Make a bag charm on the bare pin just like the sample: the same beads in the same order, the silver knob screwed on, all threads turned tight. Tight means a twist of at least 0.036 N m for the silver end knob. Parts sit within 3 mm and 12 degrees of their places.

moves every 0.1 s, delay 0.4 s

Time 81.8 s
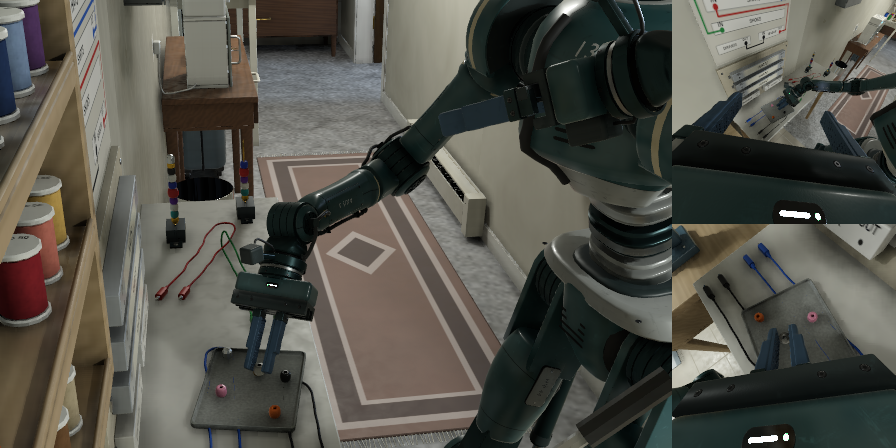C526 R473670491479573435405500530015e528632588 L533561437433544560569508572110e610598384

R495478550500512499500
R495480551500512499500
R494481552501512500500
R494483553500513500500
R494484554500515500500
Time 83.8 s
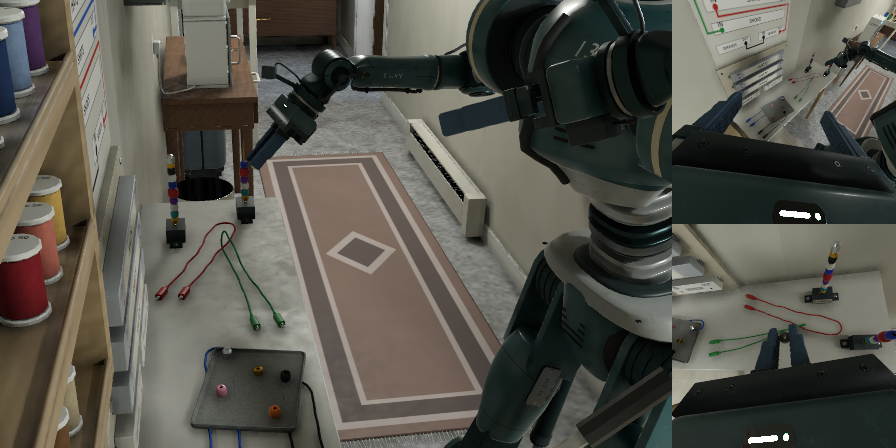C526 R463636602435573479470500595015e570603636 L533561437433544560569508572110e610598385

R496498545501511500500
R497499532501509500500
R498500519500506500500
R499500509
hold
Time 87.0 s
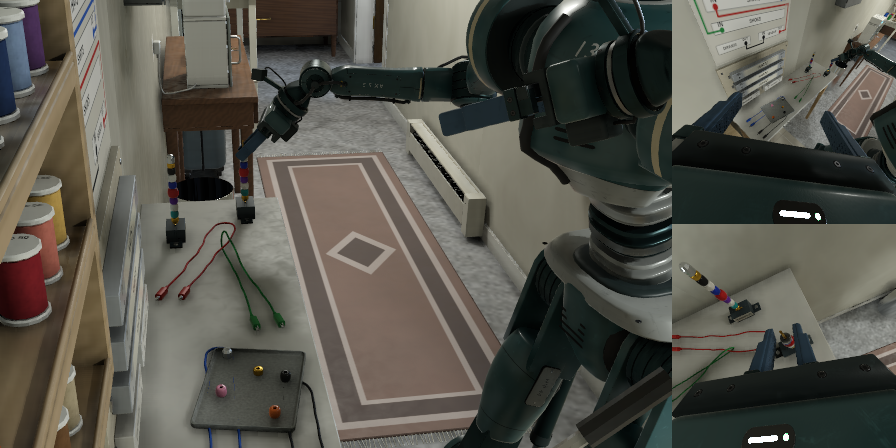C526 R454648641432573503505500600025e566610632 L533561437433544560569508572110e610598385

hold
R506498499
R513496498
R522493493500498500500
R526490486500495500500
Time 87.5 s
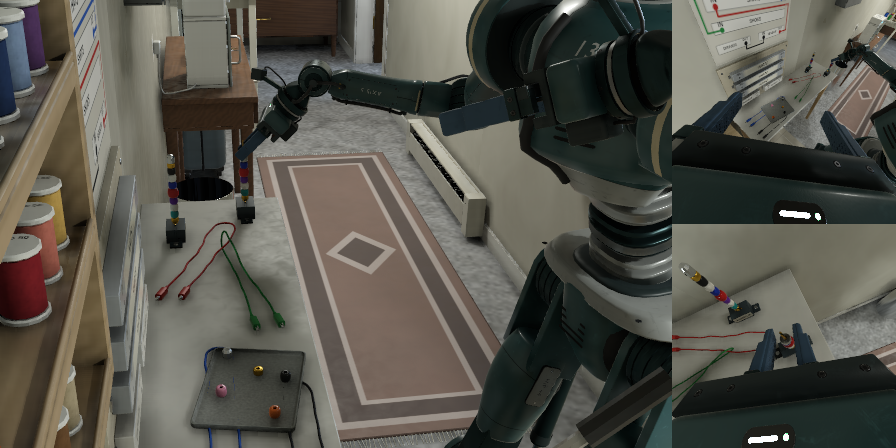C526 R453648641432573504505500600025e564616628 L533561437433544560569508572110e610598385

R520492473500489500500
R510496462500483500500
R504498456500480500500
R503498454500480500500
R504498453500480500500
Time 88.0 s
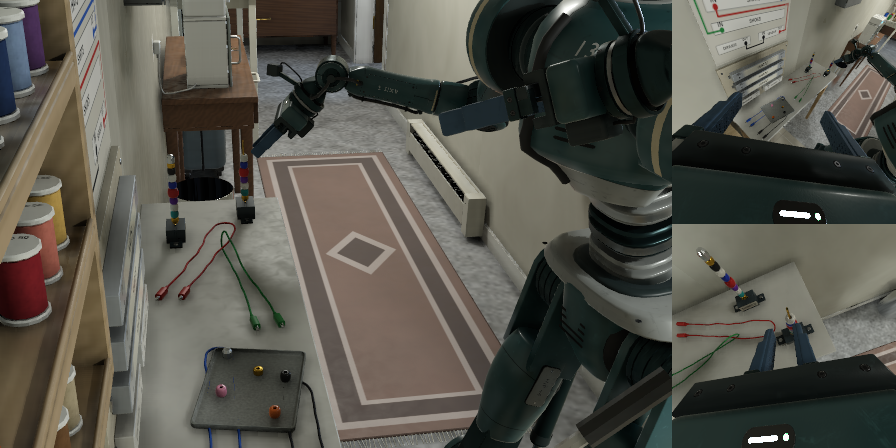C526 R463645637432573501500499600025e572617628 L533561437433544560569508572110e610598385

R505499453500480499500
R505500452499480499500
R505501451499480500500
R505502453500480500500
R506502455500480500500
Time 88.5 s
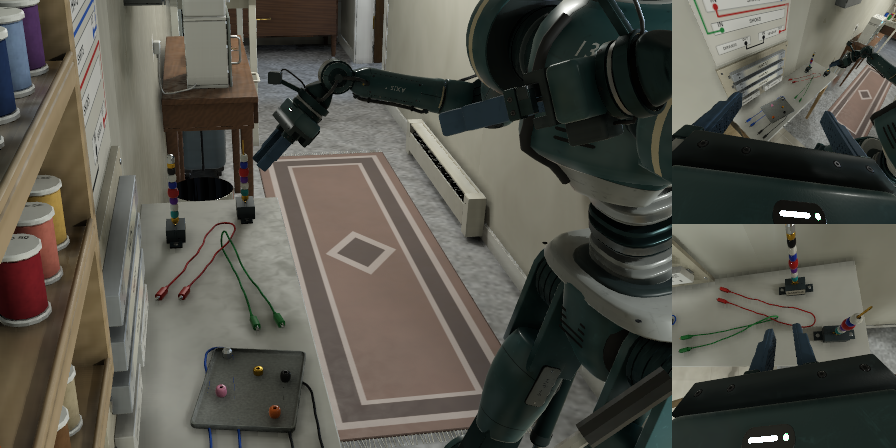C526 R465644614436573478466499594025e574615629 L533561437433544560569508572110e610598385

R506503458500480500500
R506504459500480500500
R506504460500480500500
R506505459500480500500
R506506458500481499500
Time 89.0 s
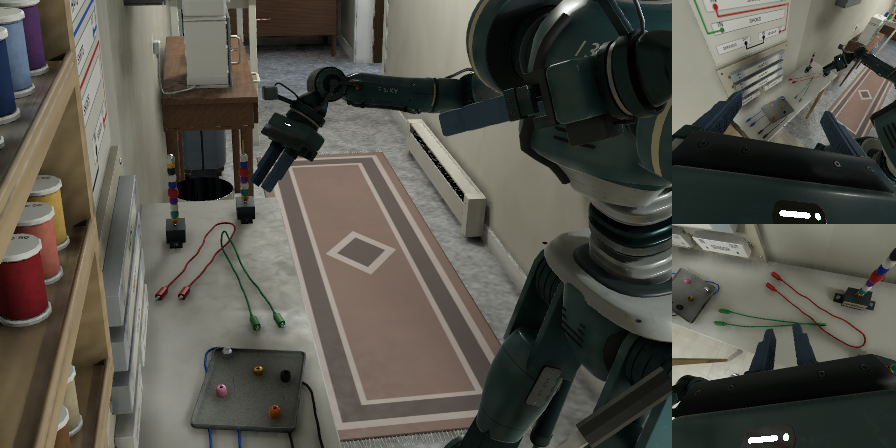C526 R467645589448574456435499576025e569613630 L533561437433544560569508572110e610598385

R506506458500481499500
R506507457500480500500e474509488
R506508456500480500500
R507509456500480500500
R507510456500480500500
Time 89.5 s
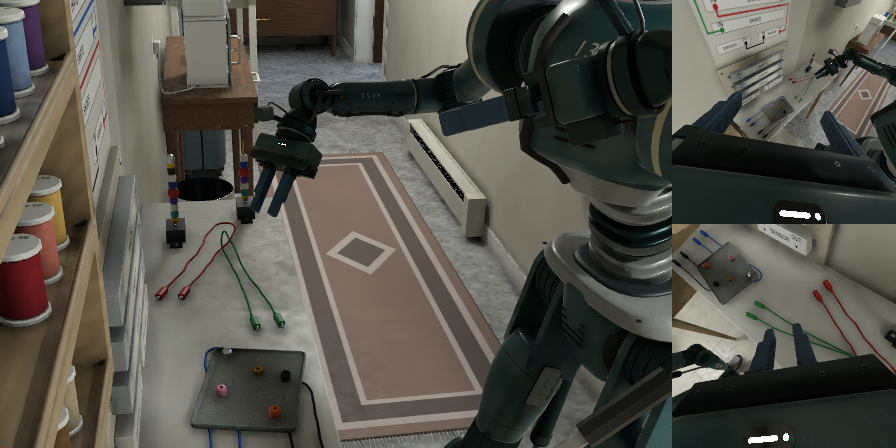C526 R470647567467574442412499548025e558612630 L533561437433544560569508572110e610598385

R507511456500481500500
R506511457500481500500
R506512459500481500500
R506512461500480500500
R506512462500480500500
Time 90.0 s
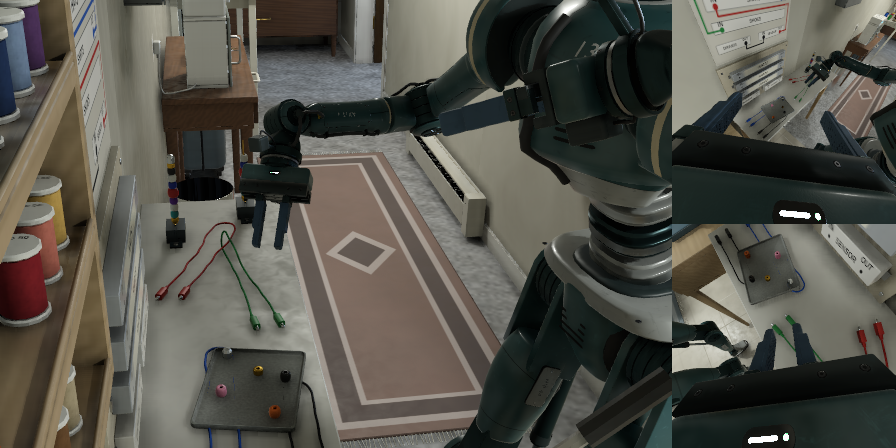C526 R473652544491574434401499513025e543617621 L533561437433544560569508572110e610598384

R506513461500481500500
R506514461500481500500
R506514462500481500500e480506458
R505513464500482500500
R505513468501484500500
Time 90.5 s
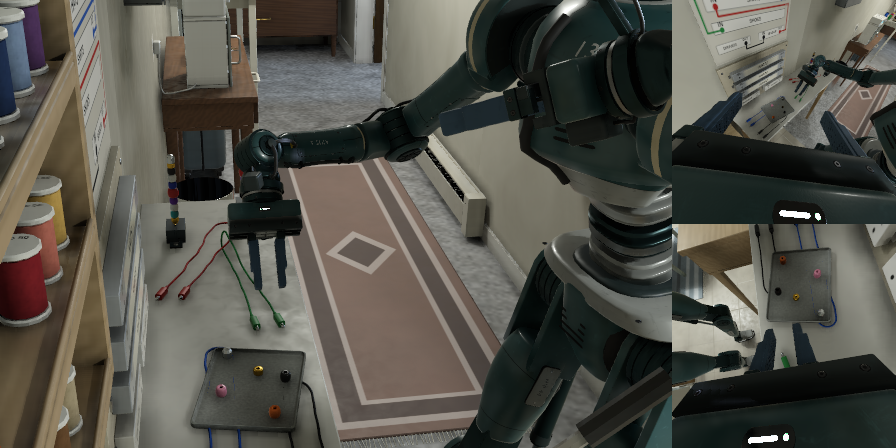C526 R476658523515574435403500478025e530624605 L533561437433544560569508572110e610598384

R503509477501489501500
R502506486500493501500
R501503494500497500500
hold
hold
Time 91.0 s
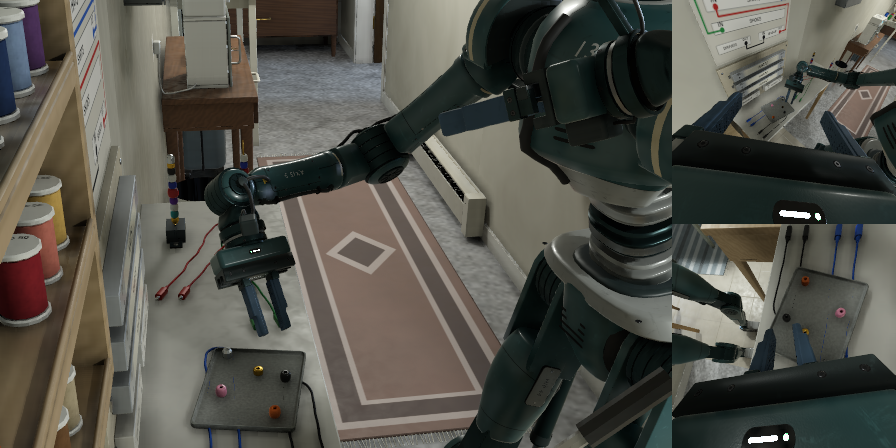C526 R479665504535574443415500448025e519626584 L533561437433544560569508572110e610598384

hold
R502503497
R506506492
R510511486
R512515484
R509517488
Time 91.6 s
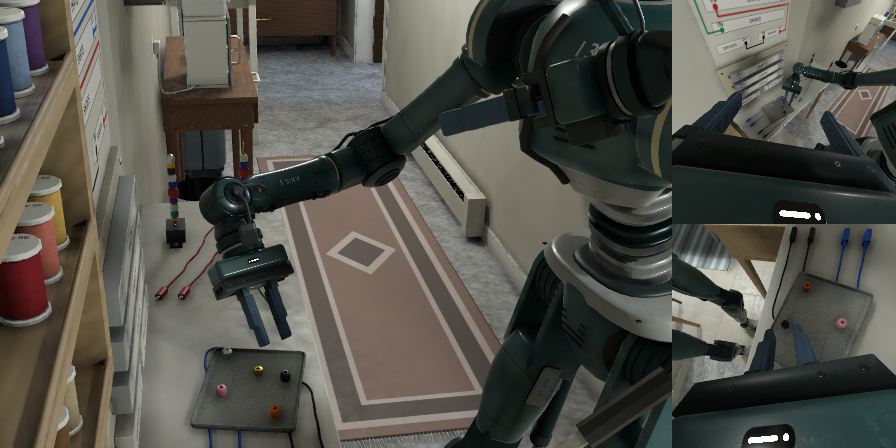C526 R479667501537574444417500445025e517625580 L533561437433544560569508572110e610598385

R504517494
R501515498
R501512500
R500507500
hold
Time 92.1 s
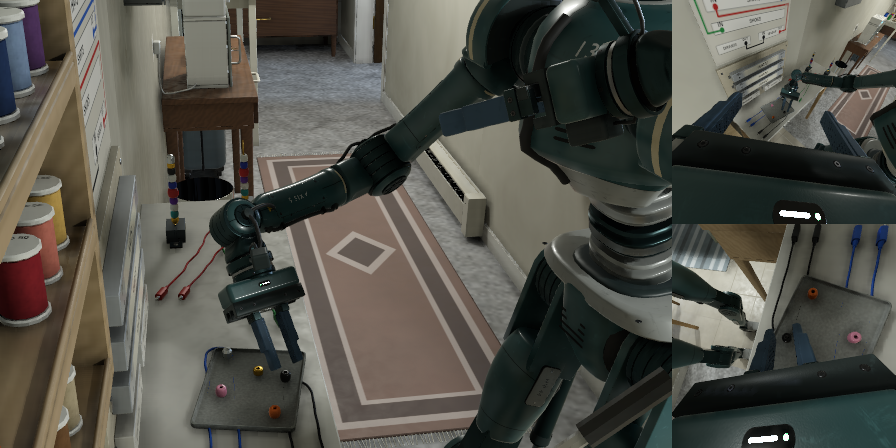C526 R484673495537574444417500445025e519628576 L533561437433544560569508572110e610598385

hold
R500500500500500500495
hold
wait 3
R500499500500500500495
hold
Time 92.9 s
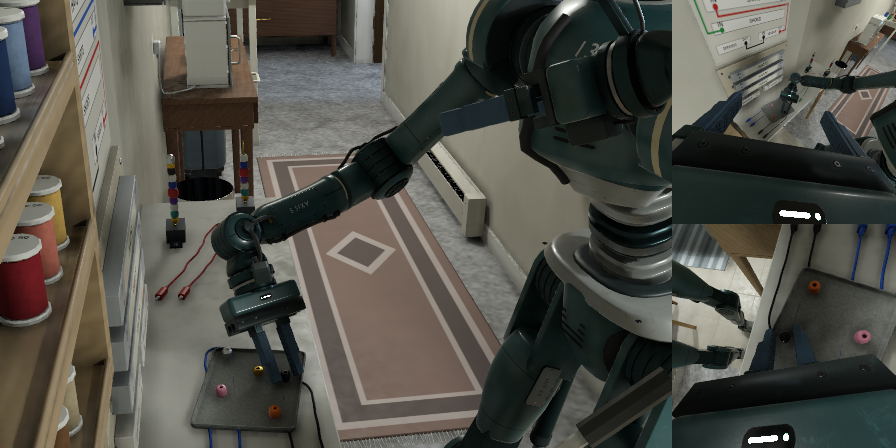C526 R484678495537574444417500445025e520629575 L533561437433544560569508572110e610598385

R500500500500500500495
hold
hold
hold
hold
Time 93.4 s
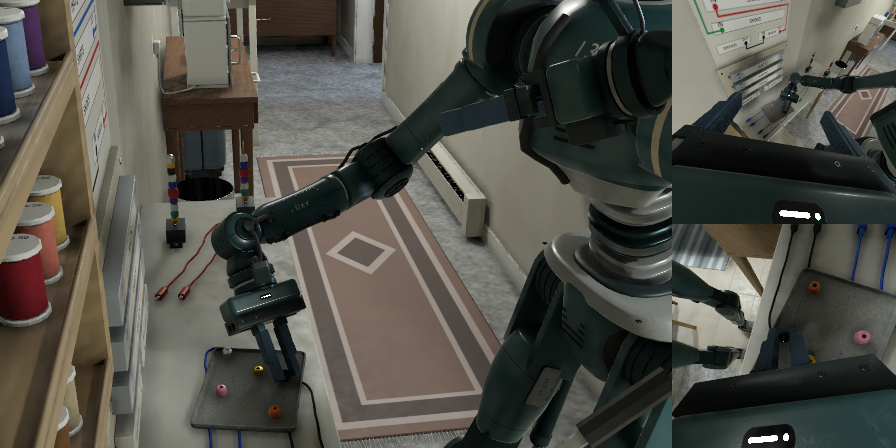C526 R484678495537574444417500445016e520629575 L533561437433544560569508572110e610598385

R500494500
R500486501
R498477507500503500500
R497472515500507500500e505500522
R495472527500513500500e512501534
R494475537499517500500
R492476542499519499500
R492477542500519499500
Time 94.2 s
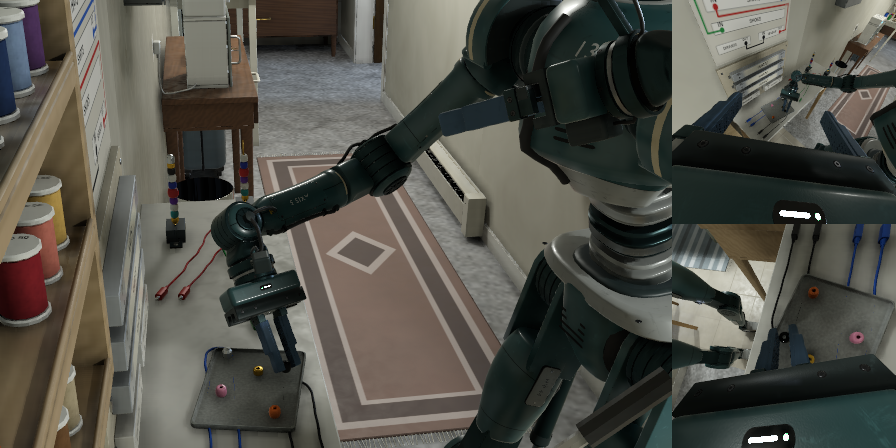C526 R484674495537575444417500445015e519628578 L533561437433544560569508572110e610598385

R492478543500519499500
R492479544500519500500e523489540
R491480547500519500500e524487538
R491481547500519500500e524484537
R491483545500519500500e524483535
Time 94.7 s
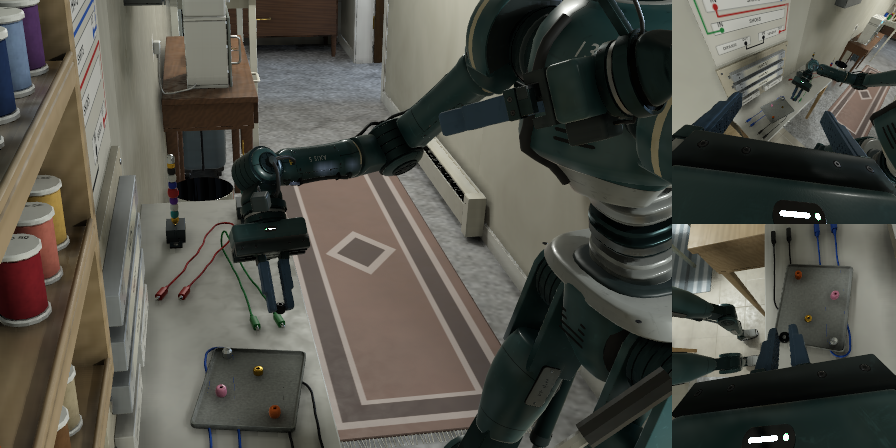C526 R480659515518575436404500473015e527626598 L533561437433544560569508572110e610598384

R491486542500520500500e524483530
R492488541499520500500
R492489540499519500500
R492490541500519500500
R491491542500519500500e524489515
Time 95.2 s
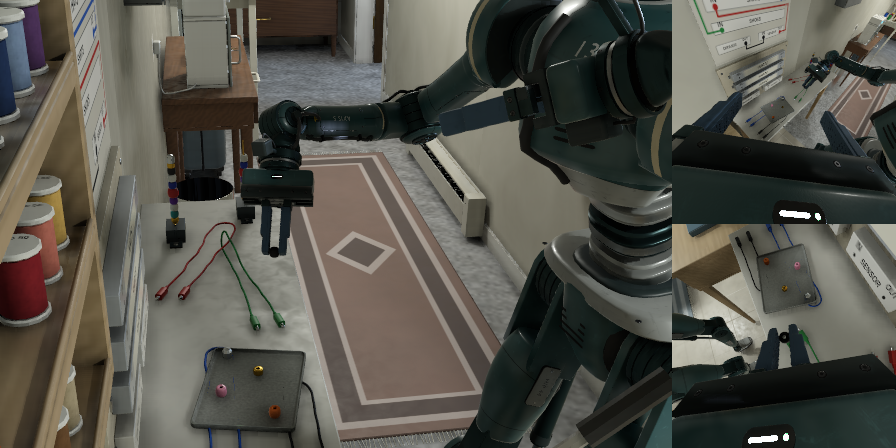C526 R476648539494575434400500508015e539619618 L533561437433544560569508572110e610598384

R491492543500519500500e525494510
R491492544500520499500e524497507
R491492545501520499500e523499505
R491493546501520500500
R491494548500519500500
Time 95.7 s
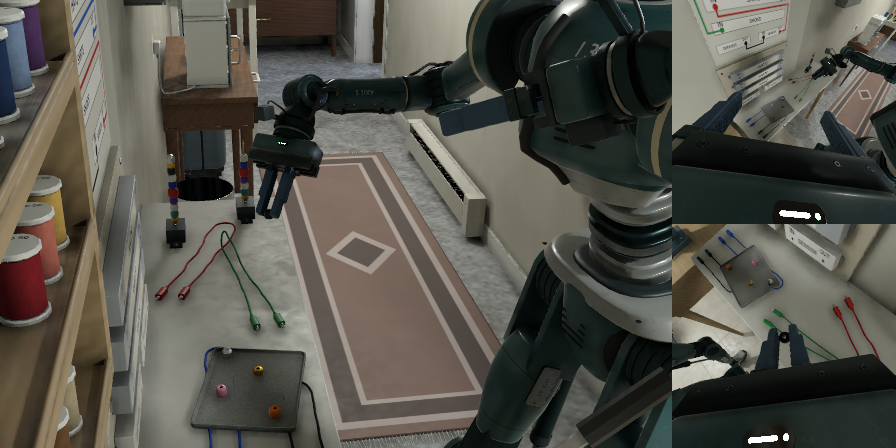C526 R472643561471574439409500542015e553610630 L533561437433544560569508572110e610598384

R492495549500519500500
R492495548500520500500
R492496548501520500500
R492496546501520500500
R492497545500520500500
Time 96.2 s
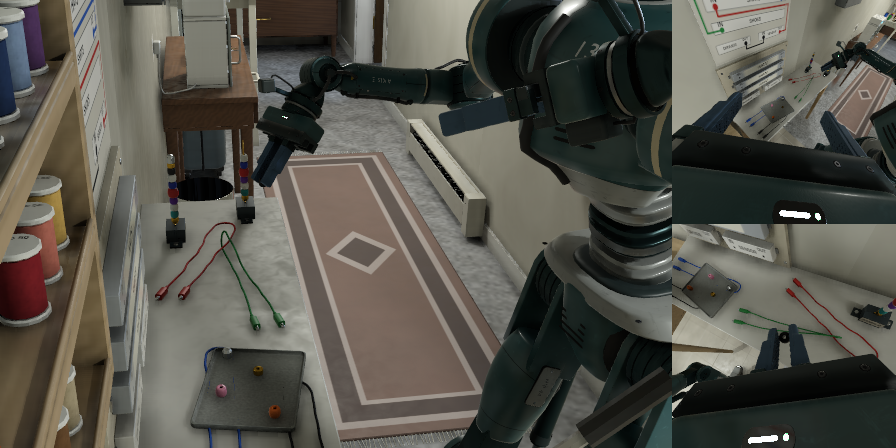C526 R467638585452574453430500571015e564610632 L533561437433543560569508572110e610598384

R493497544500520500500
R493497545500519500500
R494498545501520500500
R494498545501520500500
R494498542500518500500
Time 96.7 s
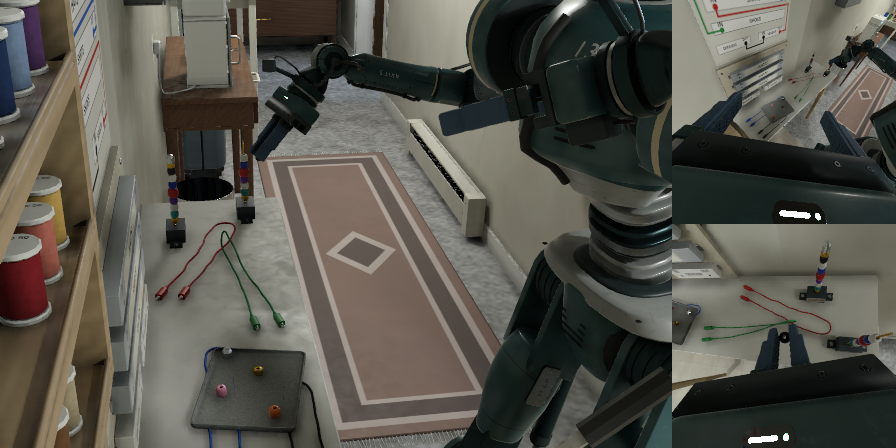C526 R464636609439574473459500591015e570612631 L533561437433544560569508572110e610598384

R495498537500515500500
R496499527500511500500
R498499517501508500500
R499500508
R500500502
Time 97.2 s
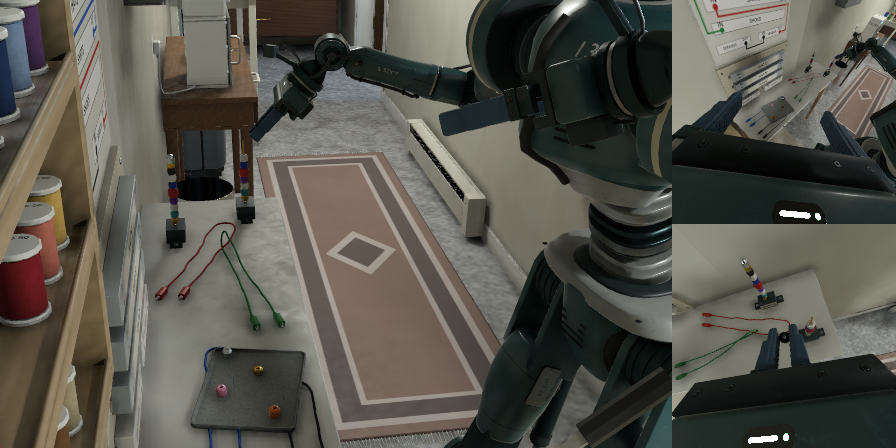C526 R461635633433574495493500600015e570612631 L533561437433544560569508572110e610598384

hold
hold
hold
R500500500
R497501500
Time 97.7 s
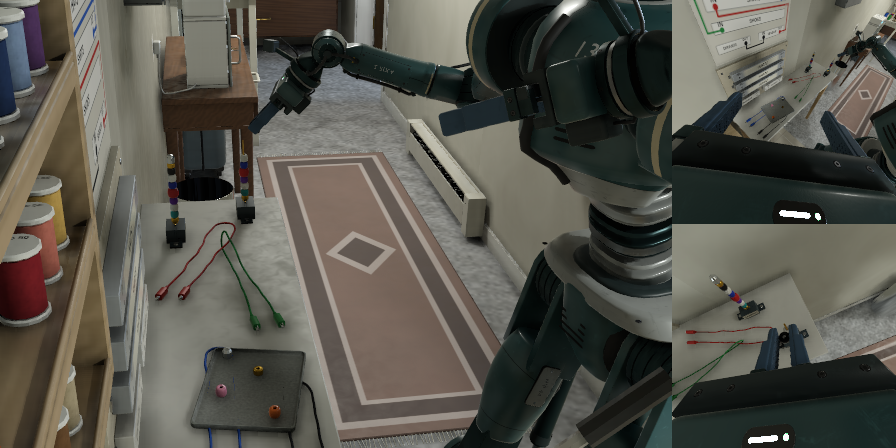C526 R460635641433574504505500600015e569612631 L533561437433544560569508572110e610598384

R491502501
R486503501
R484505501
R487507501
R493508501
R499511500
R500513500
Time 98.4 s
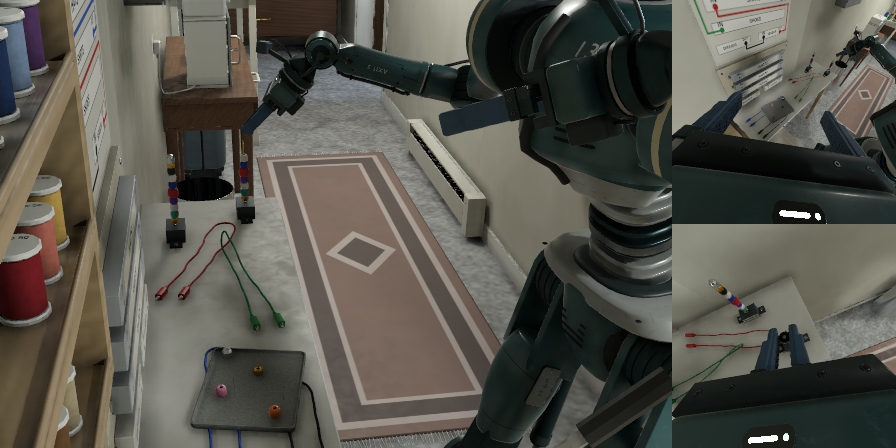C526 R456636641433574503505500600015e566611632 L533561437433544560569508572110e610598384

R500515500
R500515500
R500512500500500500510
R500506500
hold
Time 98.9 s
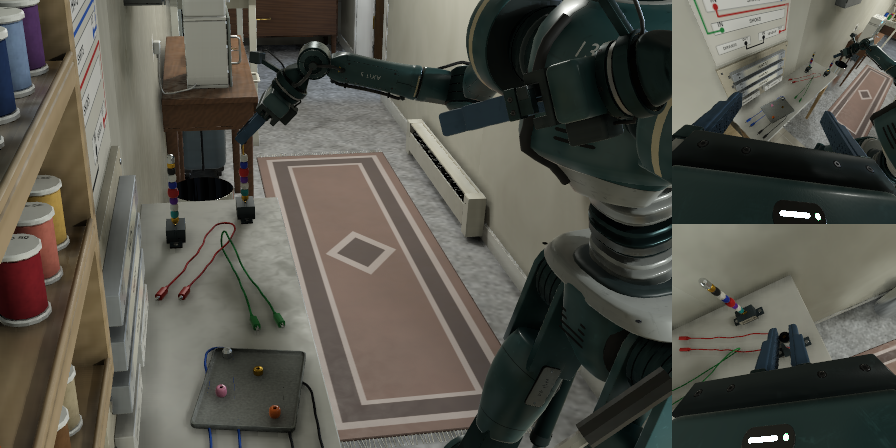C526 R453641641433574503505500600015e564611632 L533561437433544560569508572110e610598384

hold
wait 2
R505498500
R512495499
R522489495500499501500
R527484488500497500500
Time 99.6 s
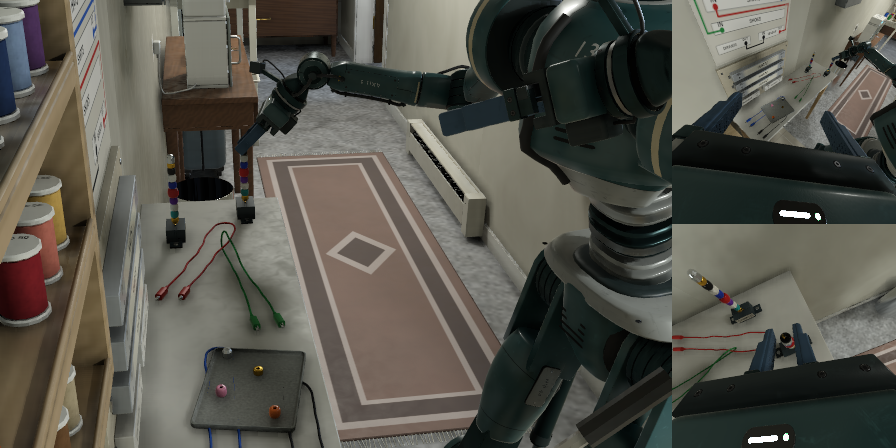C526 R453645641433574503505500600025e564613631 L533561437433544560569508572110e610598384

R520477474500493500500
R510472460500490500500
R505470452499488500500
R504470451500487499500
R504473450500486499500
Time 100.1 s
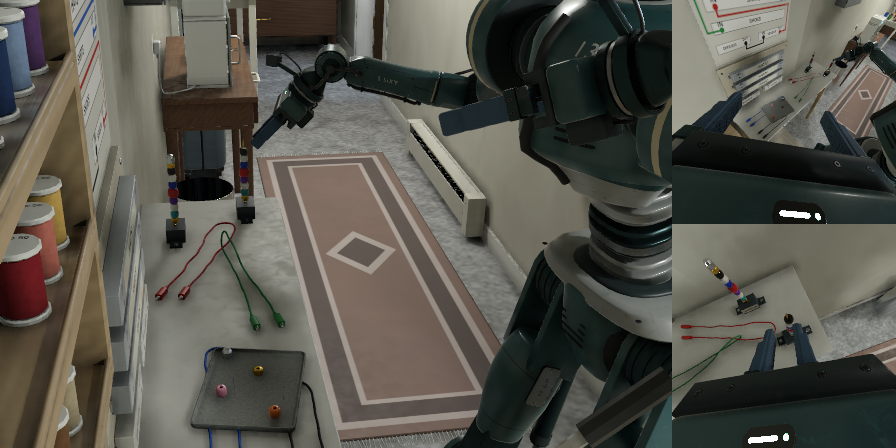C526 R463640638433574502502500600025e572614630 L533561437433544560569508572110e610598384

R504475448500486500500
R505481446499486500500
R506485445499486500500
R506491444500485500500e483487506
R506496443500484500500e481484507
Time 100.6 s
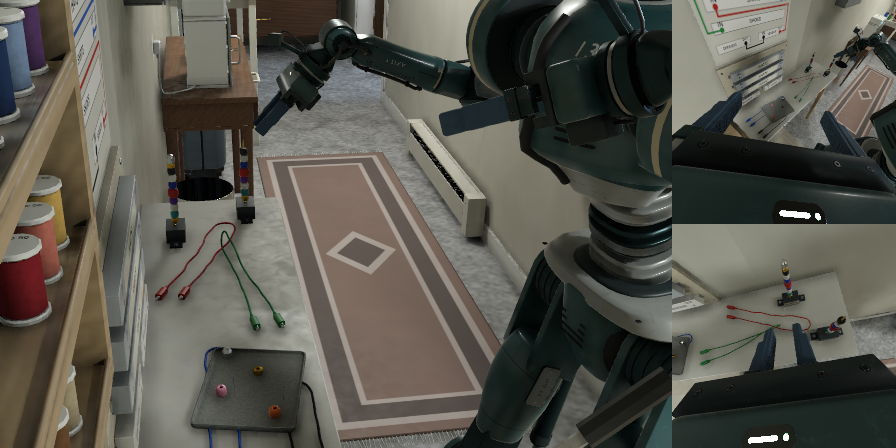C526 R465626616434574489482499598025e571610632 L533561437433544560569508572110e610598384

R506501443499484500500
R506505443499484500500
R506509443499484500500
R506512445500484500500
R505516451500486500500e469479499
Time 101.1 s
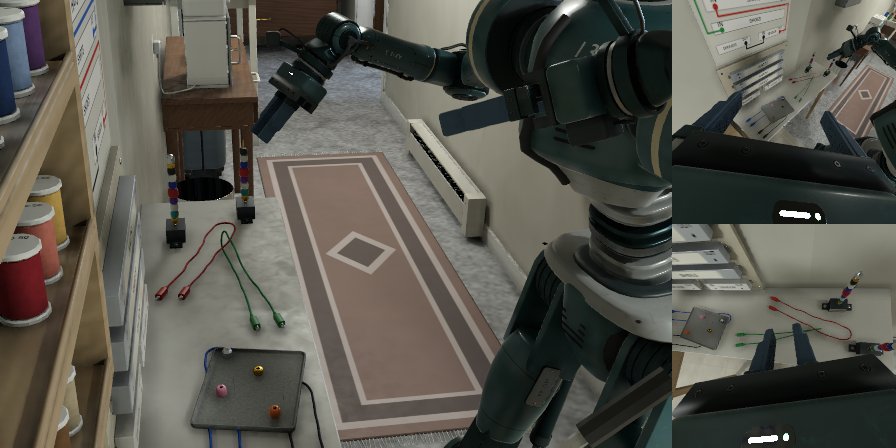C526 R467619584440574470455499589025e563604635 L533561437433544560569508572110e610598384

R505518456499488500500e474503490
R504521456499488500500e478528481
R504525453499487500500
R504529452500487500500
R505531454500487500500
